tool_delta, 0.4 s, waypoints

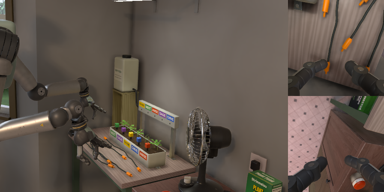R -194 588 1319, 31 95 6, 57 -24 79, 25, tips 0 -23 145, 23 98 133, 0 21 146, -23 98 133. L -314 628 2035, 22 97 8, -78 22 -58, 26, tips 0 23 145, 23 -102 129, 0 -21 147, -23 -102 129. Base. Camera 751, 1 22 97, 100 -5 0

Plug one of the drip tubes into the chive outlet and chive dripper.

R500500500500500500501t500500500i500505495m500500500r500505495 L509519496500500501499t500500501i500500500m500500500r500500500 B520507503
